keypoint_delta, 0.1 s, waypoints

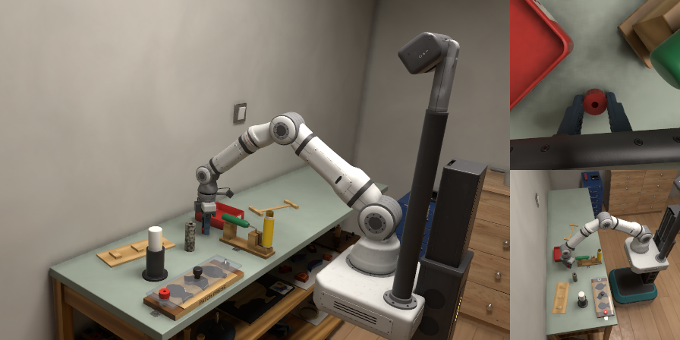R -130 746 1606, 1 100 0, 32 -1 -95, 29. Base. Camera 1564, 2 29 96, 100 -8 0

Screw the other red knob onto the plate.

R504480489498500494503500505 B500500500
